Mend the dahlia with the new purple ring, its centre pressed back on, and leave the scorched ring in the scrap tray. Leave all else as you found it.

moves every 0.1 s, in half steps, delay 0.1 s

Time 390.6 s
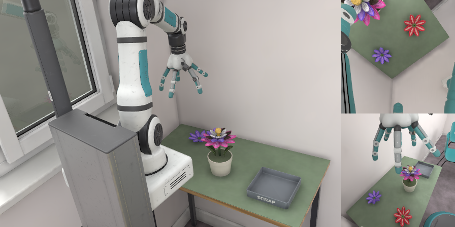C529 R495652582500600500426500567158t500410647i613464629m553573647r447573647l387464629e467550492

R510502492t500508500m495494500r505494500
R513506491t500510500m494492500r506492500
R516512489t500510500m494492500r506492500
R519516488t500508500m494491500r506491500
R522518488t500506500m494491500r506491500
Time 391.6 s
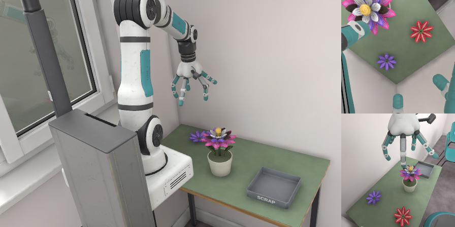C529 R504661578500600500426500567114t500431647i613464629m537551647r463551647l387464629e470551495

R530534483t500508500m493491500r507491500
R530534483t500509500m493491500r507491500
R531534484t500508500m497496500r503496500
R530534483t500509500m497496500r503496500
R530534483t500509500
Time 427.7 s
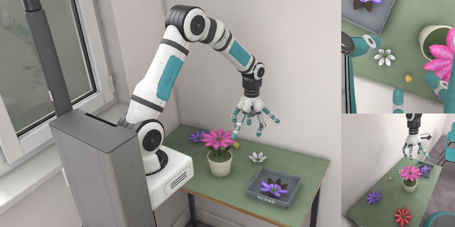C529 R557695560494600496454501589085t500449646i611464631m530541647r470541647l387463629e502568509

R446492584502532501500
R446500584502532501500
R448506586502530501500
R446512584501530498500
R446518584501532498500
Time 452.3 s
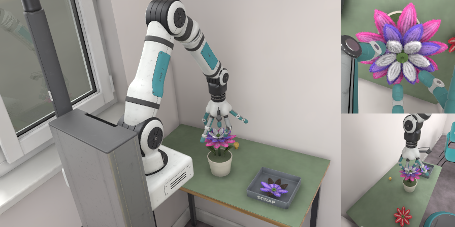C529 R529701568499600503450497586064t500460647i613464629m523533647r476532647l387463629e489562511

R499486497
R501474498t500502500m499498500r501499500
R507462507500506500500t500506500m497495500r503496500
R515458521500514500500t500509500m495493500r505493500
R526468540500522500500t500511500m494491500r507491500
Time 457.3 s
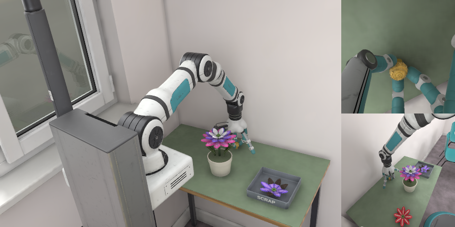C529 R551748607500600500562500578020t500483647i609465633m511515647r489515646l391464632e509617543

R499480497
R499472497i499500501r501499499l503501502
R499468497
R499466497
R501468498
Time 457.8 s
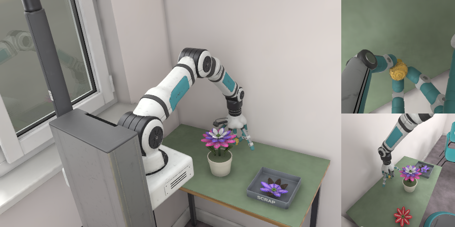C529 R551741607500600500562500578020t500483647i608465634m511515646r489516646l396466636e508613542

R501480498
hold
hold
hold
R500488496
R499476494
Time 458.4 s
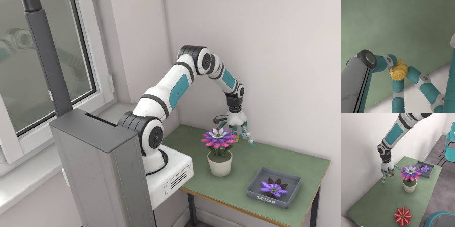C529 R551738607500600500562500578020t500483647i608465634m511515646r489516646l397466636e508610542

R498460496
R497450493
R496436491
R492422486
R486412477
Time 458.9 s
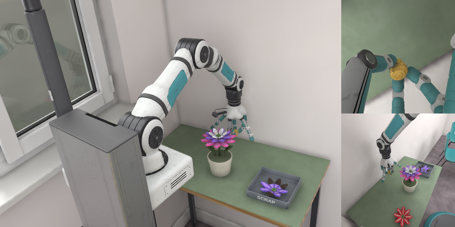C529 R551727606500600501562499578020t500483647i608465634m511515646r489516646l397466636e506601539

R480408468
R475410458
R469416447
R461426438
R457436430
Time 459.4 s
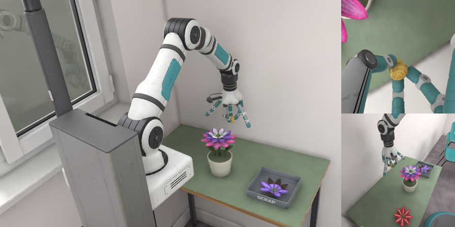C529 R545703597500600501562499578020t500483647i608465634m511515646r489516646l397466636e499580528

R452450422
R450464418
R451480424
R457492430
R465504443
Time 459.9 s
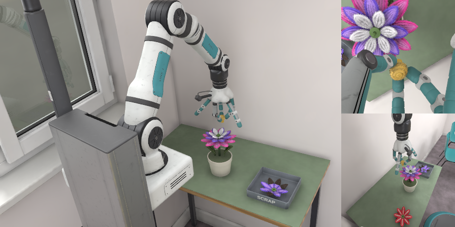C529 R532691577501600501563499578020t500483647i608465634m511515646r489516646l397466636e488562512

R474512455
R483518470
R491516485
R495510492
hold
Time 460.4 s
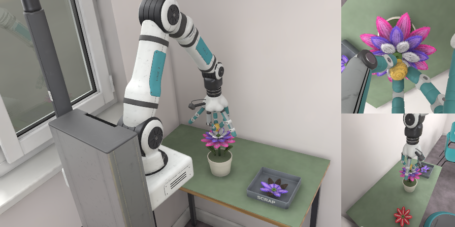C529 R525695567500600500563500578020t500483647i608465634m511515646r489516646l397466636e485559507

hold
hold
R507504497
R510510499
R510512499t500502499m498499499l499500500
R506508499
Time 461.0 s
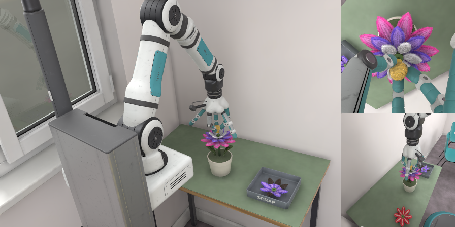C529 R526697567500600500563500578020t500483647i608465634m511515646r489516646l397466636e486560509

R502506497i500500499r500499500
R501504498
R501506498
R499506497i498500501m499498499r501499499
hold
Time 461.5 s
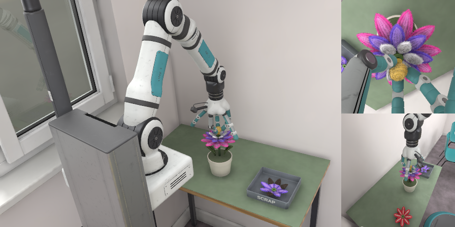C529 R527699567500600500562500578020t500484646i607465634m510516646r488516647l395466636e487561510

hold
Rm500498499l499500499
hold
hold
R499500497
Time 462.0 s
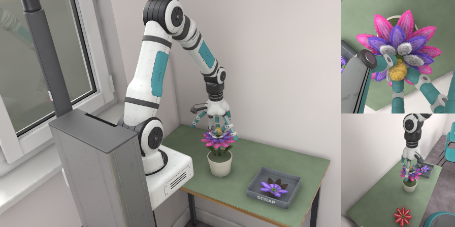C529 R527699567500600500563500578020t500483647i605465635m510515646r489516646l395466636e487561510

R499502497m500499500
Rt500501500
R501500498t500499500m500501500r499500500
Rr499501500
Rt500499500m501501500
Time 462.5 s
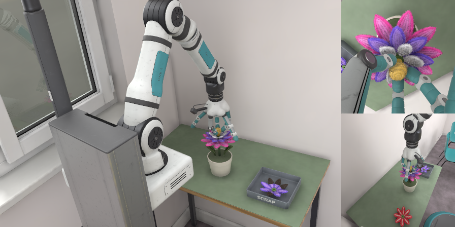C529 R527700567500600500563500578021t500482647i605465635m511515646r489516646l395466635e488561510

Rt500499500m501501500r499502500
Rt500497500m502503500r498503500
Rt500492499i503499498m504505500r496505500l498499498
Ri505499496m503504500r497504500l495498496
Rt500495500i506499496l494498495
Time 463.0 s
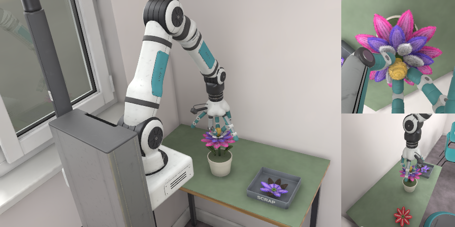C529 R527700567500600500562500578028t500478647i605465635m513518646r486519646l394466635e488561510

Rt500499500i505499496m501501500l495498496
hold
Rl498499498
Ri502499498
hold
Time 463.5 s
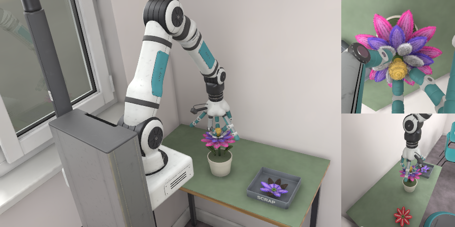C529 R527700567500600500562500578036t500474646i610464632m515521646r484521646l388464630e488561510

R499496497
R500484496
R500470496
R499464497
R499466497
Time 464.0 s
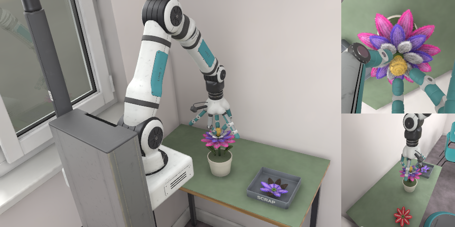C529 R527697567500600500562500578036t500474646i613463629m515521646r484521646l387463629e486560509

R501480498
R501492498499500502500
hold
Rt500501500m500499500
Rt500504500m498497500r502497500
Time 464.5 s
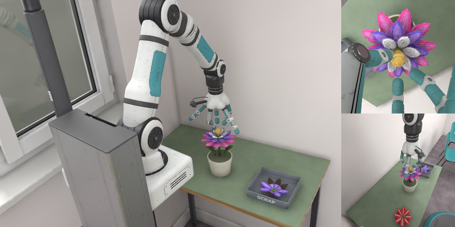C529 R527692567499600500562500578036t500474646i613463629m515521646r484521646l387463629e485559507

Rt500504500
Rt500504500m498497500
Rt500504500m498497500r503497500
Rt500504500m498497500
Rt500504500m498497500r502497500
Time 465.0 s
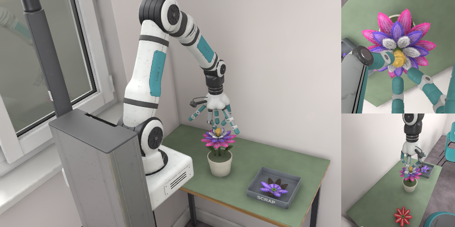C529 R527692567499600500563500578027t500479646i613463629m513517646r486518646l387463629e485559507

Rt500504500m497496500r502497500
Rt500504500r502497500
Rt500504500m497496500r502497500
Rt500504500m497496500r503497500
Rt500504500m497496500r503497500
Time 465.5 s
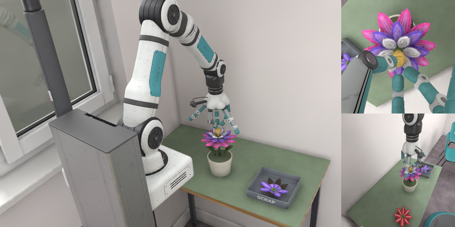C529 R527692567499600500563500578016t500485646i613463629m509513647r489514646l387463629e485559507

Rt500504500m497496500r503496500
Rt500505500m497496500r502496500
Rt500505500m497496500r503496500
Rt500505500m496495502r503496500
Rt500504500m496495502r504496500
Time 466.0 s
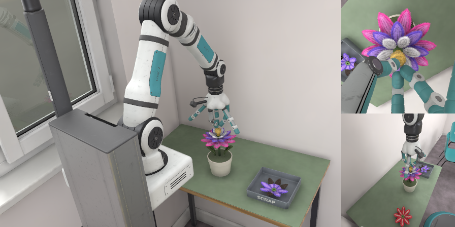C529 R527692567499600500563500578004t500492647i613463629m506508647r492510647l387463629e485559507

Rt500503500r505495501
R500500496t500501499r505494501
R500506496t500505497i499500500m493493496r504495496l501500501
R499510497t500505497i497501502m494494496r504496495l504501504
R501510498t500506498i496501503l505502505
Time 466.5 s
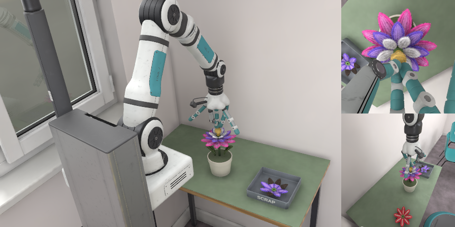C529 R527693567499600500562500578000t500493647i612463630m506505651r494506650l387463629e485559507

R501508498i498501502m494495497l506502505
R500510496l503501503
R499512494t500504497i502500499m494496497
Rm494496497l502501501
Rt500507496m493494496r506495496l501500501
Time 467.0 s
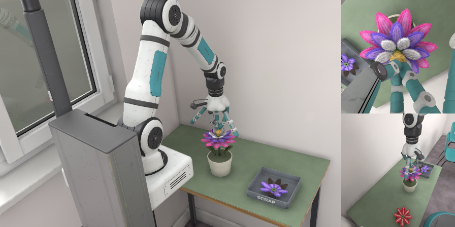C529 R527695567500600500563500578000t500494648i607465635m505504650r493506648l393465634e486560508

Rl501500501
Rt500508496i499500501m493494496l503501502
Rl501500500
hold
Rl502501501
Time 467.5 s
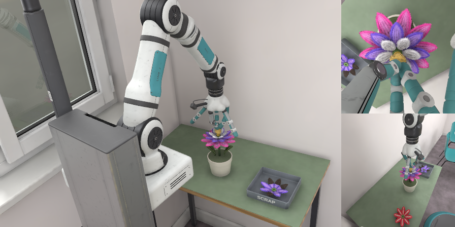C529 R527695567500600501563500578000t500494647i607465635m505503650r493505647l396466637e486560508

R500496496
R499480494t500507496r505497496
R496456491t500486505i502499498m506511504r494513504l499500499
R491432485t500445508i504499496m527541507r471544507l493498495
R480418471t500424502m544564499r457563501l491497493
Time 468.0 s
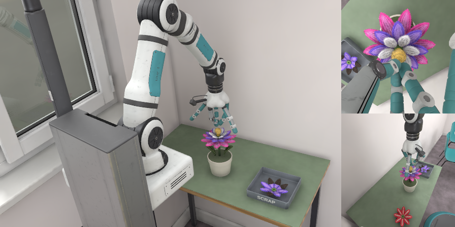C529 R526688566500600500563500578007t500489649i606465635m506507651r491510649l397467637e484558505

R474414460t500432495m544562493
R473422457t500461491m530541489r476534491l495498495
R475438461t500484494m517523490l497499497
R480464468m507510493
R486484477m503504497
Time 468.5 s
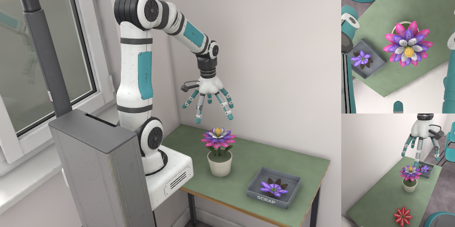C529 R520669556500600500562500578158t500411647i606466635m552571649r449571647l388464629e472550488

R493494489
hold
R501498498
hold
hold
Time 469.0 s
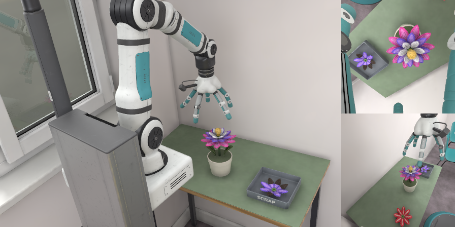C529 R518667554500600500563500578158t500410647i606466635m553573647r448573646l388464629e469549485

hold
hold
hold
hold
hold
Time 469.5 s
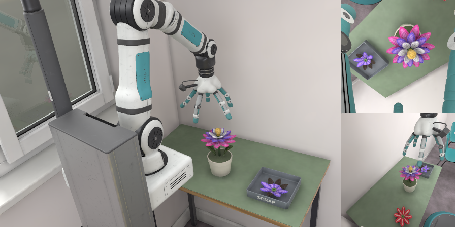C529 R518667554500600500563500578158t500410647i606466635m553573647r448573646l388464629e470549485

hold
hold
hold
hold
hold
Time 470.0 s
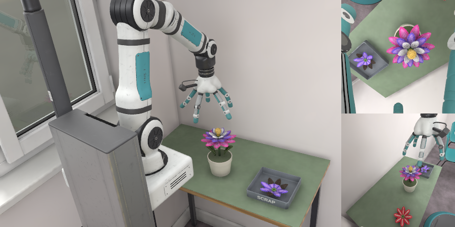C529 R518667554500600500563500578158t500410647i606466635m553573647r448573646l388464629e470549485

done
